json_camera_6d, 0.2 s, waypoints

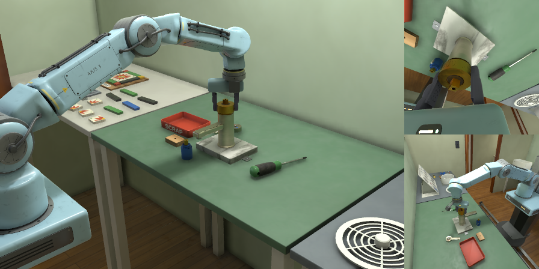R 98 -86 1455, 3 91 42, 100 -2 -4, 52. Base. Camera 680, -4 -91 -42
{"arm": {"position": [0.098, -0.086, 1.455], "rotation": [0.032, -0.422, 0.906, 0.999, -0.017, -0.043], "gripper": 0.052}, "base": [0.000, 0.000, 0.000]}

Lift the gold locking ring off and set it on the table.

{"arm": {"position": [0.094, -0.092, 1.467], "rotation": [-0.486, -0.352, 0.800, 0.873, -0.229, 0.430], "gripper": 0.042}, "base": [0.000, 0.000, 0.000]}
